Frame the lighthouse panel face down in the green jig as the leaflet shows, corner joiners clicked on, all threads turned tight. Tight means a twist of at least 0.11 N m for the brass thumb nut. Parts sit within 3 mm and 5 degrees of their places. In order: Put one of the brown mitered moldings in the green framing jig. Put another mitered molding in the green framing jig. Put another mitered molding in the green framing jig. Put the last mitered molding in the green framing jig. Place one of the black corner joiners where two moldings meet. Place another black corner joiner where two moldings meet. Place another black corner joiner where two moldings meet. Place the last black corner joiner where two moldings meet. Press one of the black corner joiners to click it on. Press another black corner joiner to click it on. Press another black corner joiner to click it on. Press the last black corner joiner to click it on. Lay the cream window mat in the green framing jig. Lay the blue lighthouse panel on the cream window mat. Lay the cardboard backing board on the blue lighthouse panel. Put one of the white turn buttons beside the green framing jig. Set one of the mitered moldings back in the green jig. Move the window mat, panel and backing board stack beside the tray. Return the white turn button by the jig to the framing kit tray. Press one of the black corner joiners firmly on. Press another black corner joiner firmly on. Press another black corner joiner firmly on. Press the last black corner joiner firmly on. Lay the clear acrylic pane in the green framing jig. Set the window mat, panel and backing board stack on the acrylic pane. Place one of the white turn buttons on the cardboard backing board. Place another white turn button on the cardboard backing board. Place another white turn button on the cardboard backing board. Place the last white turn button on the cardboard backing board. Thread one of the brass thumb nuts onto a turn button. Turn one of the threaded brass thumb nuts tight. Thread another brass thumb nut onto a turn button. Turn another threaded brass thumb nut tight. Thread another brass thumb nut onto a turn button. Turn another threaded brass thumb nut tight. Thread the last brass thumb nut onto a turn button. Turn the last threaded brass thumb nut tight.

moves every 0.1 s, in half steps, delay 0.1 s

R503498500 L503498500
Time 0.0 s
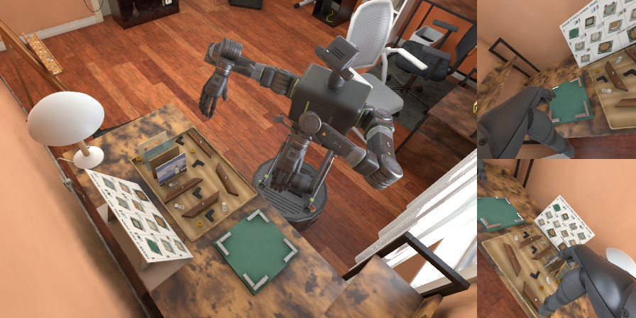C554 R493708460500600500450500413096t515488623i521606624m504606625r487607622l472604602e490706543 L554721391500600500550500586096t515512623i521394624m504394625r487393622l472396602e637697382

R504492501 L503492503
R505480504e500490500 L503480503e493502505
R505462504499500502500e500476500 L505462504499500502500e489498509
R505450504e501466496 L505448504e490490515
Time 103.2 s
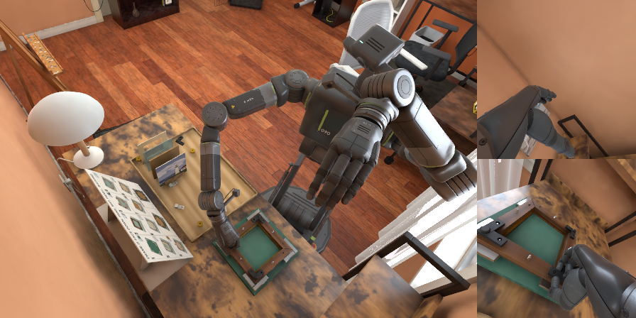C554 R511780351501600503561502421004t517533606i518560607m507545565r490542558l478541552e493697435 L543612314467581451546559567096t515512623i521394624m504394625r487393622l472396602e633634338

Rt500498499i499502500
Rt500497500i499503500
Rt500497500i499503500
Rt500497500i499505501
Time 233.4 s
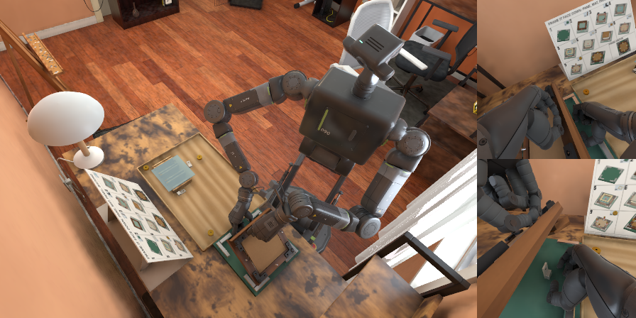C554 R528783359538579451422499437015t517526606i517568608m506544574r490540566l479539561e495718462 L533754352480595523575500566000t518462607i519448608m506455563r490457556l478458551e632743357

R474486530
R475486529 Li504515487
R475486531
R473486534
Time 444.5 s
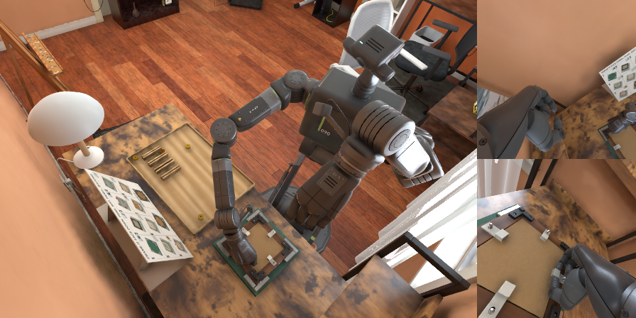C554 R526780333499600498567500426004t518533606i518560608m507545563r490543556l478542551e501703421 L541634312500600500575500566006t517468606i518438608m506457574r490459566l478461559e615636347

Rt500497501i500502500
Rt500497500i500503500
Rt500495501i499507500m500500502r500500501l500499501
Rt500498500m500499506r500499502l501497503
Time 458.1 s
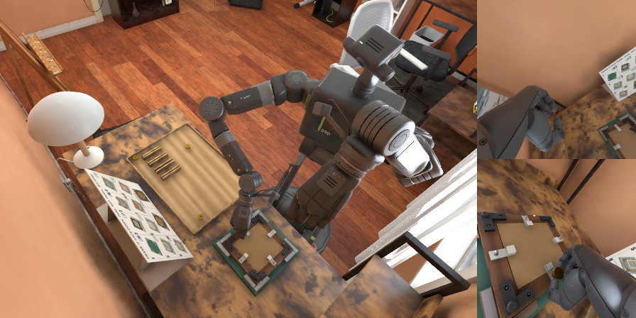C554 R525777360500600500477500403010t518530606i518563608m507545563r490543556l478542551e490701447 L540634312500600500575500566006t517468606i518438608m506457574r490459566l478461559e615636348

R503500500
R503500503t500504498i501493497
hold
R502498504
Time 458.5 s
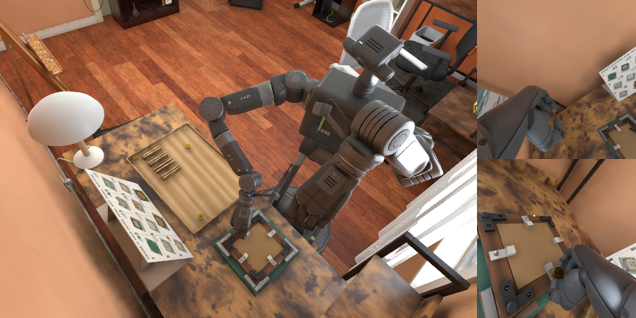C554 R525776360500600500477500403009t517530606i518564608m507545562r490543556l478542551e490701447 L540634312500600500575500566006t517468606i518438608m506457574r490459566l478461559e615636348

hold
R500500503
Rt500502499i501494498
R500500500t500500499i501496498m500500501l500499501
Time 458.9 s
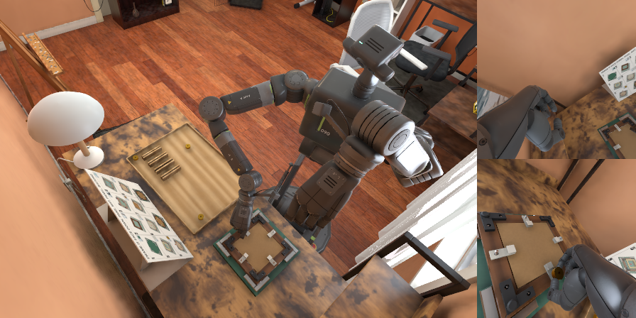C554 R525776361500600500477500403010t517530606i518563608m507545562r490543556l478542551e490701447 L540634312500600500575500566006t517468606i518438608m506457574r490459566l478461559e615636348

Rt500501499i501495498m500500502r500499501
R501498498t500502499i501494498
R501500498t500503499i501494498l501500500
R503504500t500504499m500500499r499501499
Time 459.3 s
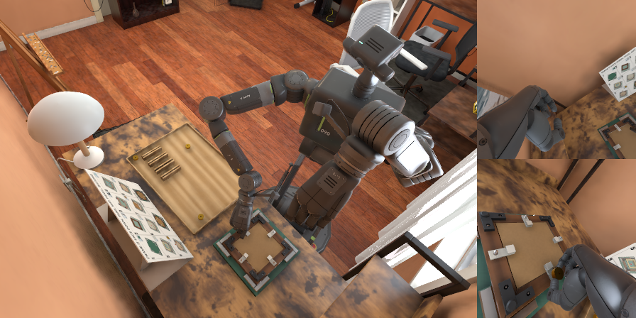C554 R525777360500600500477500403010t518529606i518563608m507545564r490542557l478541552e490701447 L540634312500600500575500566006t517468606i518438608m506457574r490459566l478461559e615636348

R504506501t499505498i501493497
Rl500501499
Rr500500499
Rt500505498
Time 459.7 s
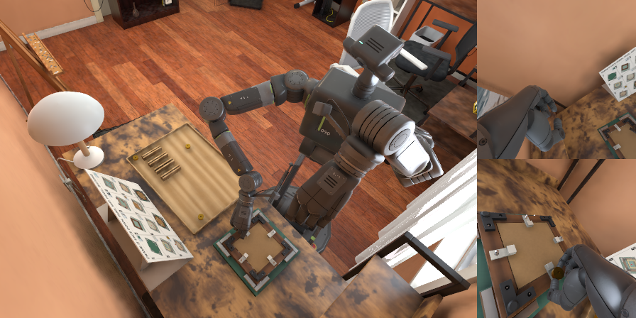C554 R525777360500600500477500403010t517529606i518563607m507545563r490543556l478542551e490702447 L541634312500600500575500566006t517468606i518438608m506457574r490459566l478461559e615636348

hold
hold
R498498499
R498496499
R500496497
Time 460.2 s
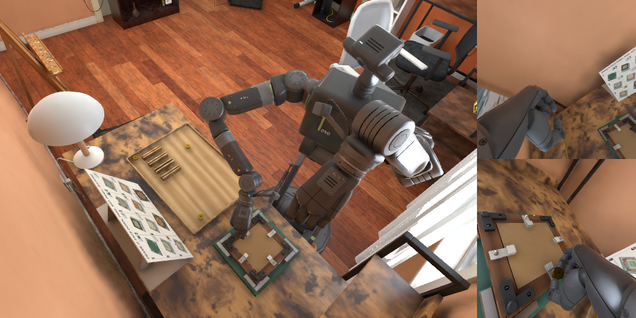C554 R525777360500600500477500403010t517529606i518563607m507545563r490543556l478542551e490702447 L540634312500600500575500566006t517468606i518438608m506457574r490459566l478461559e615636348

R504498498
hold
R507498501t500503498i501495498
R506498502t500501499i501496499m500500501r500500501l501499501
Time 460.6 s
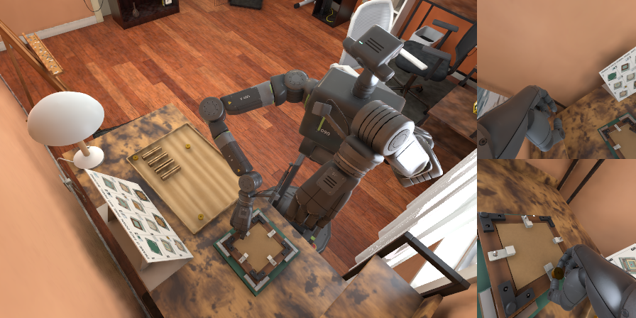C554 R525777360500600500477500403010t517529606i518563607m507545563r490543556l478542551e490702447 L540634312500600500575500566006t517468606i518438608m506457574r490459566l478461559e615636348

R505498504m500499502r500499502l501499502
R503498505r500499502
R500498506m500500502r500499502
hold
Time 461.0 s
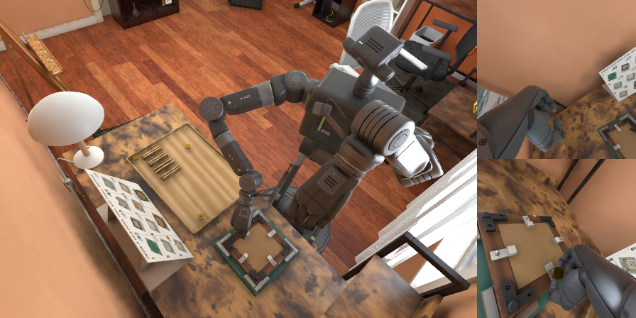C554 R525776361500600500477500403010t517529606i518564608m507544565r490542558l479541553e490702447 L540634312500600500575500566006t517468606i518438608m506457574r490459566l478461559e615636348

R500498503
R499500502
hold
R497500500
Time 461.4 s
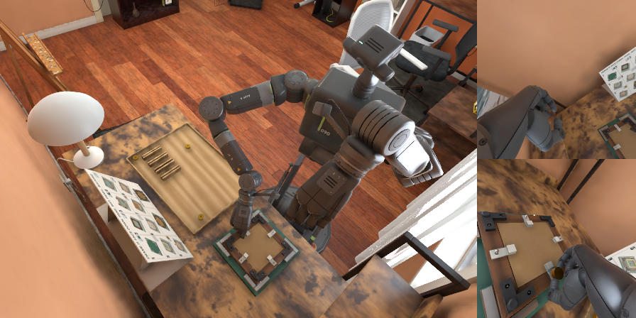C554 R525777361500600500477500403010t517529606i518564608m507545566r490542559l479541553e490702448 L540634312500600500575500566006t517468606i518438608m506457574r490459566l478461559e615636348

R498498499l500500501
R500498497t500502499i501494498
R501498496t500503499m500500498r500501499l500500499
R502498494t500501499i500496498m500500499
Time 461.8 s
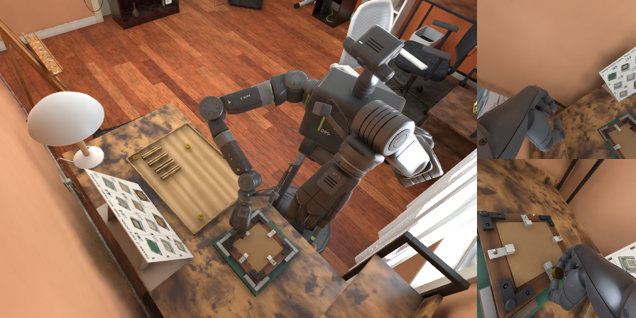C554 R524777360500600500476500403010t517529607i518563608m507545566r490542559l478541553e490701447 L540634312500600500575500566006t517468606i518438608m506457574r490459566l478461559e615636348

R505498497l501500500
R506500500m500500501r500500501
R506504502
hold
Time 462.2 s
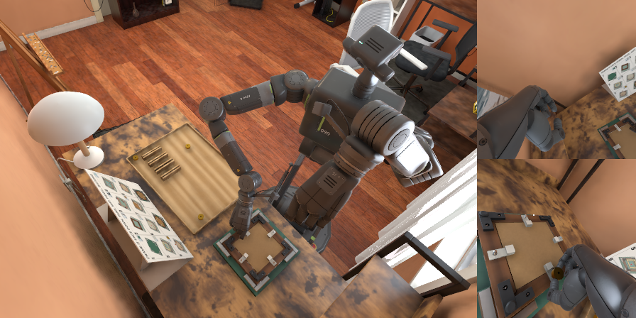C554 R525777360500600500477500403010t518529606i518563608m507545566r490542559l479541553e490702447 L540634312500600500575500566006t517468606i518438608m506457574r490459566l478461559e615636348

hold
hold
hold
R503500500500508500500
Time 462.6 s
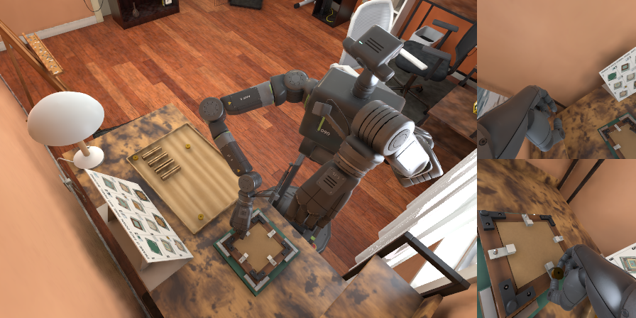C554 R525778360500600500477500403010t518529606i518563608m507545566r490542559l479541553e490702447 L540634312500600500575500566006t517468606i518438608m506457574r490459566l478461559e615636348

R503500500500544500500e511518481
R504500501500584500500
R506496500500606500500t500502499i501495499e537550439
R506496500500608500500t500503498i501495498r500500499
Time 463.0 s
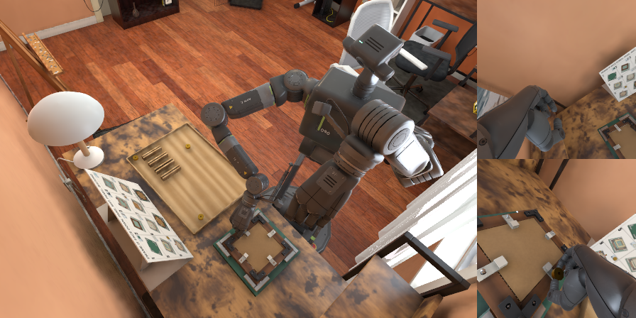C554 R525778361501600500435500424010t517529607i518563607m507545566r490542559l479541553e494709441 L540634312500600500575500566006t517468606i518438608m506457574r490459566l478461559e615636347

R504496498502572501500t501504498i501494498m500500499r500500498l500500499
R503496500502532501500m500500498
R503496500t501505498i501493497r500501498l500501498
Rm500500498
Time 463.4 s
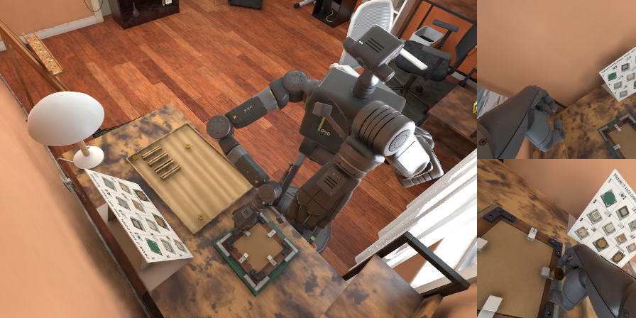C554 R525778361500600500415500448010t517529607i518563608m507545564r490543557l478541552e498713435 L540634312500600500575500566006t517468606i518438608m506457574r490459566l478461559e615636348

Rt501505497
Re505510504
Re512536516
Re523558525
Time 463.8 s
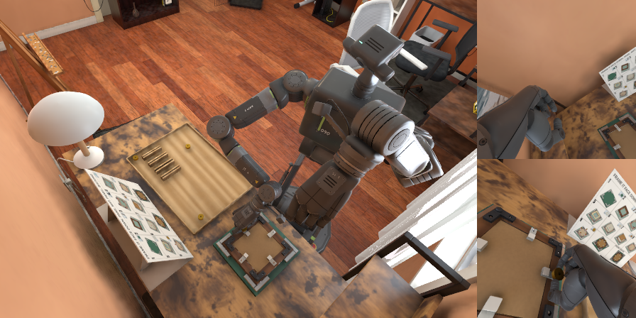C554 R525778361500600500415500448010t516529607i518563608m507545563r490543556l478542551e499714435 L540634312500600500575500566006t517468606i518438608m506457574r490459566l478461559e615636347

Re530568529
R503496497499500502500e536568529
Re541568526
R501496498e547566525
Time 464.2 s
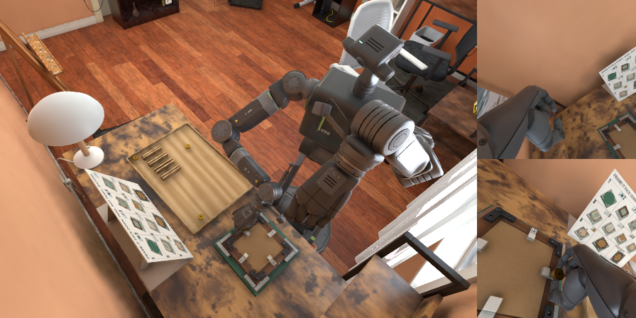C554 R525778361500600500415500448010t516529607i518563608m507545563r490543556l478542551e506729442 L540634312500600500575500566006t517468606i518438608m506457574r490459566l478461559e615636347

Re551564523
Re557562520
Re562560517
Re568558514
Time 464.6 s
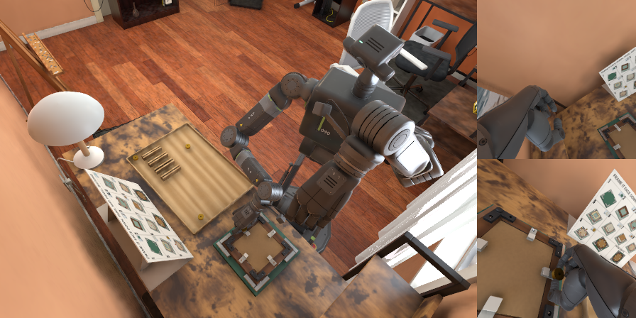C554 R525778361500600500415500448010t516529607i518563608m507545563r490543556l478542551e517742446 L540634312500600500575500566006t517468606i518438608m506457574r490459566l478461559e615636347

Re573554511
R500496500e563542507
Re536522502
hold
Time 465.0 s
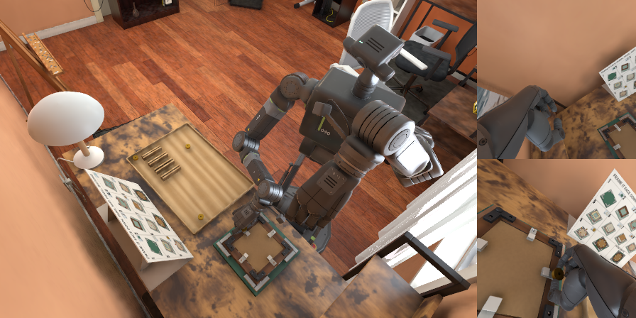C554 R525778361501600500415501448010t516529607i518563608m507545563r490543556l478542551e527749448 L541634312500600500575500566006t517468606i518438608m506457574r490459566l478461559e615636348

hold
Rt502505498i501494498
Rt501502499i501497499
Rt499500500i500501500
Rt500499500
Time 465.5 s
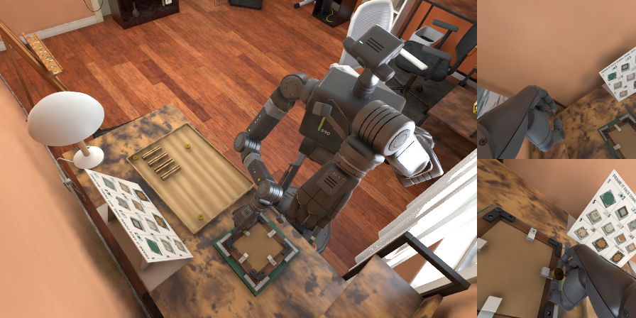C554 R525778361500600500415500448011t516529607i518564608m507545563r490543556l478542551e528750448 L541634312500600500575500566006t517468606i518438608m506457574r490459566l478461559e615636348

Rt500498500i500501500
Rt500497500i500502499
Rt500496499i500504499
Ri499503500
Rt500499499i499502500m500499502r500499502l500499501
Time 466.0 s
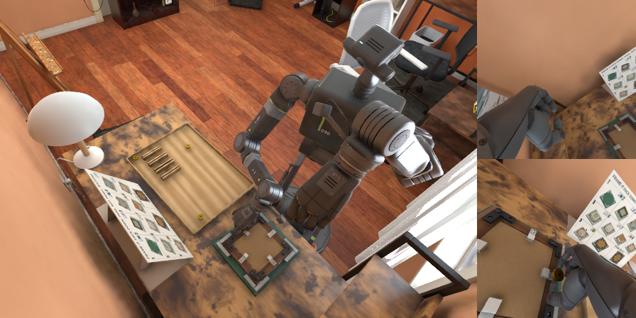C554 R525778360500600500415500448017t516524607i517568607m507545563r490543556l478542551e528750448 L541634312500600500575500566006t517468606i518438608m506457574r490459566l478461559e615636348

R500494503m500499506r500500503l501498503
R500486503t501501500i500501500m500498507r500498505l501498505
R499484502500468500500m500500506r500499504l500499504
R498490499500424500500m500500505r499500503
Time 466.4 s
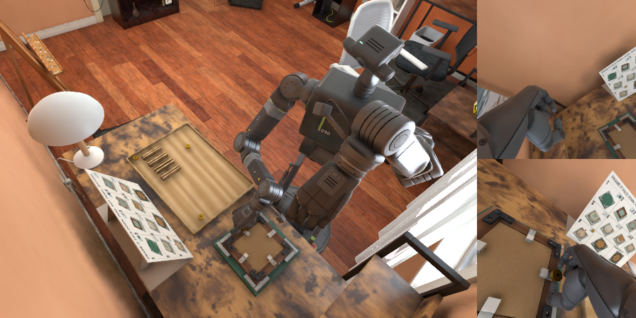C554 R525776360500600500416500446017t517524607i517569607m507543569r490541561l479540555e528750448 L541634312500600500575500566006t517468606i518438608m506457574r490459566l478461559e615636348

R497496500500394500500r500500502l500500502
R500496500499382502500m500500502r500500502e410438557
R503496500499382502500r500500502l500500502
R501496498498386499500r500500502
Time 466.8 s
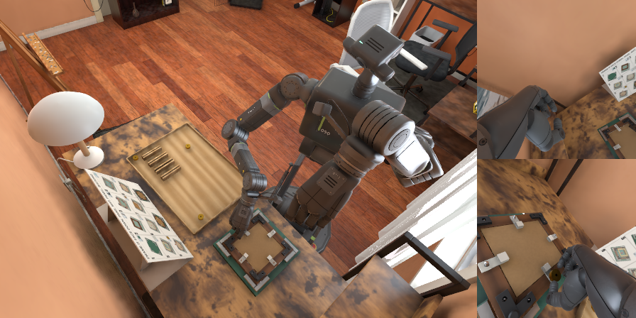C554 R524776360499600501471501404017t517524607i517569607m507543573r490541564l478540558e515742458 L540634312500600500575500566006t517468606i518438608m506457574r490459566l478461559e615636348

R501496498498390499500m500500501r500499501l500500501
R501496498498394499500r500499501l501500501
R503496497498396499500r500499501
R503496497498394499500
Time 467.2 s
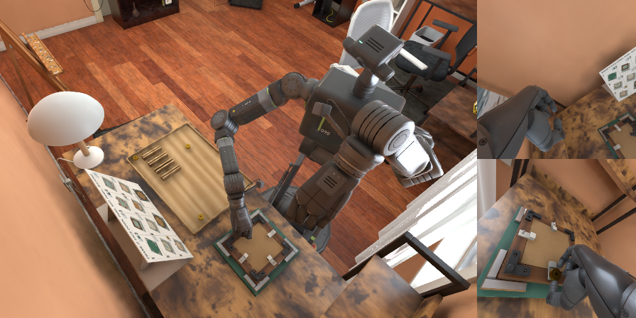C554 R524776360499600501552501415016t517524607i517569607m507543574r490540566l479539559e501728455 L540634312500600500575500566006t517468606i518438608m506457574r490459566l478461559e615636347

R504496498498392499500t500504500i500497501
R506498500501388498500t500505500i500495501
R507496498501396498500
R506496500500432500500t500503500i500499500
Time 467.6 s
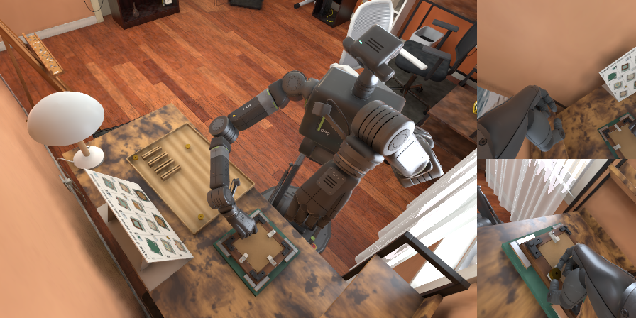C554 R525776360500600500596500472011t517528607i517565609m507543574r490540566l479540559e503724439 L540634312500600500575500566006t517468606i518438608m506457574r490459566l478461559e615636347

R502496501500472500500t500498500i500498499
Rt500501498i501495497m500500499r500500499l500500499
R502498501500500500500m500500497r500500497l500500498
Rt501503499i501494498m500500497l500500497
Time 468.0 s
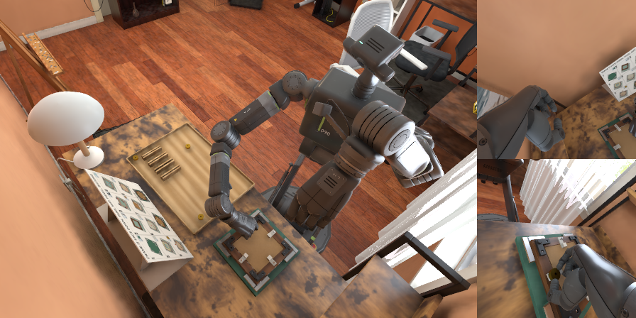C554 R525775360500600500599500485010t517529606i518564607m507543573r490540565l479540558e504723436 L541634312500600500575500566006t517468606i518438608m506457574r490459566l478461559e615636347

Ri501495499m500500497r500500497
Rm500500497r500500497l501500498
Rt500504499i501494498m500500497r500500497l501501498
R502500501500510500500t500505498i501492497m500500497r500500497l500501498
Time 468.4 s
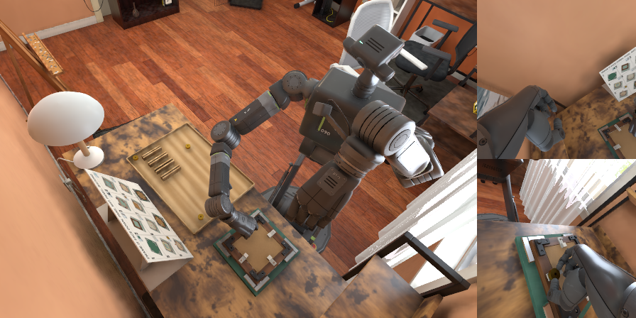C554 R525775359500600500599500485009t517529606i518564608m507543569r490540561l479540556e504723436 L541634312500600500575500566006t517468606i518438608m506457574r490459566l478461559e615636347

R500500503500548500500t500506498m500500497l500500498
R499500502500588500500i502491496m500500497r500501498l500500498
R497500503500608500500t501507497i502490496m500501498l500501498
R500500503498610499500i502490495
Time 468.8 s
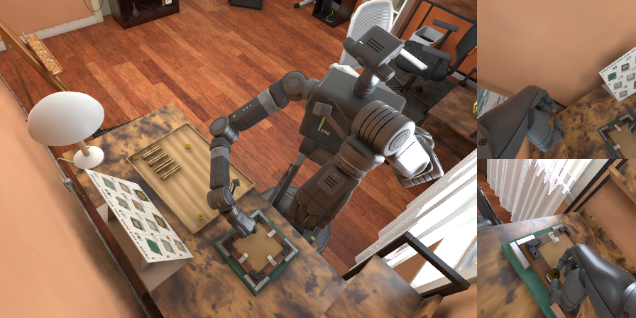C554 R525775359499600501580501440009t517529606i518564608m507544565r490541558l479541553e501726448 L540634312500600500575500566006t517468606i518438608m506457574r490459566l478461559e615636347

R502500504498610499500t502508497i502489495m500501499r499501499e516540575
R502500504498610499500t502509496i502488494e539560558
R503500503498612499500
R503500503500614500500t502510496i502487494m500500499r500501499
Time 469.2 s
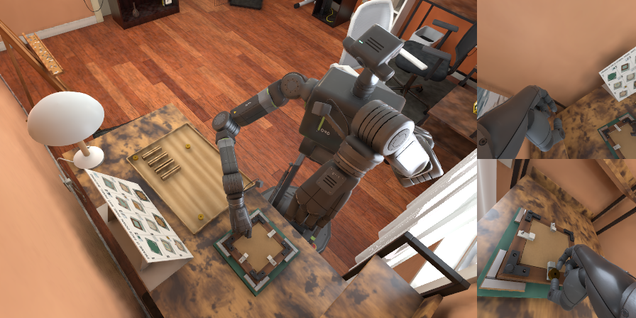C554 R524775360500600501527501404010t517529606i519564608m507544564r490542558l478541552e504732458 L540634312500600500575500566006t517468606i518438608m506457574r490459566l478461559e615636347

R504500501500616500500
R504500501499618502500
R504500501499616502500
R504500501499610502500t502509496i501490495r500501499l500500499
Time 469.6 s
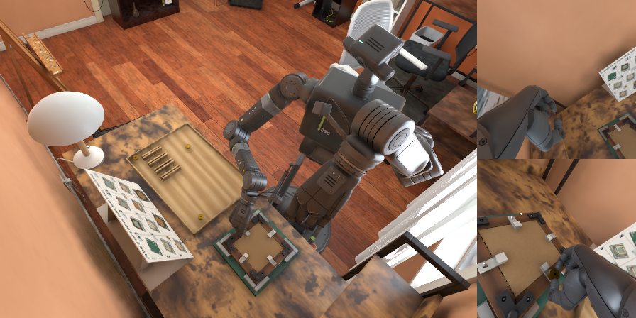C554 R524775361500600500451501413010t517529607i520563609m507544564r490542557l478541552e516744458 L541634312500600500575500566006t517468606i518438608m506457574r490459566l478461559e615636347

R504502498500576500500t501504498i500496498r500500499
R504502498500530500500t500499500i500501500r500499500l500500501
R503502497502470501500r500500501l500500501
R501502496500420503500t501497500i500502500
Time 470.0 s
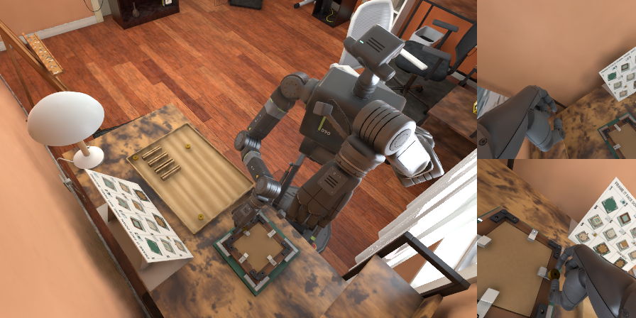C554 R525775361501600500424501435011t516528606i519564609m507544564r490542557l478541552e527750451 L541634312500600500575500566006t517468606i518438608m506457574r490459566l478461559e615636348

R500502497499392502500t501497501i500503500
R500500500500384500500t500495502i500504500
R501496498498384499500t500495501
R503494497498386499500t500498499i499503499m500500502r500499501l501500501
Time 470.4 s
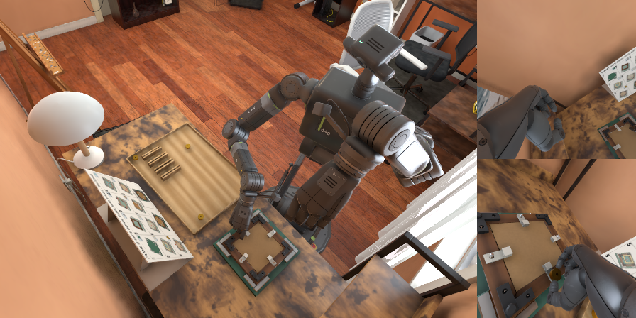C554 R525776360499600502481501402017t516524608i519568609m507544564r490543557l478541552e515743459 L540634312500600500575500566006t517468606i518438608m506457574r490459566l478461559e615636347

R501494498498388499500t500501498m500499506r500500502l500500503
R501494498498390499500t500502499i498501499m500499507r500497504l501498505
R503496497497390497500m500500506r500497504l500499503
R505496497497386497500t501502500i499498500m499500505r500499506l501498505
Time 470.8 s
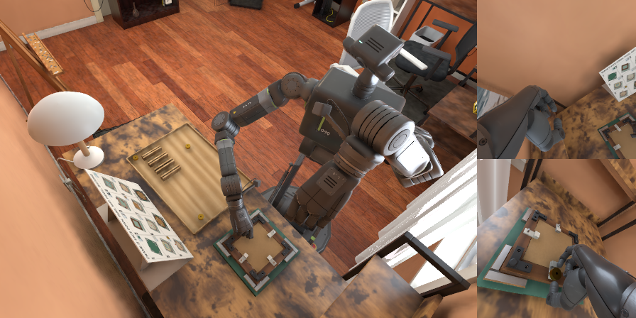C554 R524776360499600501561502421018t517524606i517570608m507543571r490540561l478540556e503729454 L540634312500600500575500566006t517468606i518438608m506457574r490459566l478461559e615636347

R505496497498384499500t501505500i500495500
R507494498498388499500m500500502
R506494500500422497500i500495500
R504496501501464498500t500502500i500501500
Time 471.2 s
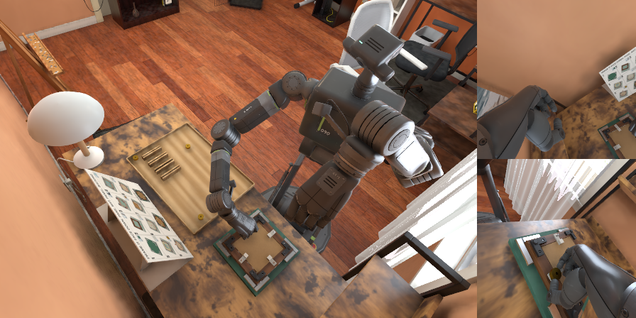C554 R525776359500600500598500481011t518528607i517565608m506543574r490540566l479539560e504725437 L540634312500600500575500566006t517468606i518438608m506457574r490459566l478461559e615636347

Rt500500499i501498499l500500499
Rt500504498i501493497m500500497r500500498l500500498
Rt501508496i502489495r500500497l501500497
Rm500500497r500500497
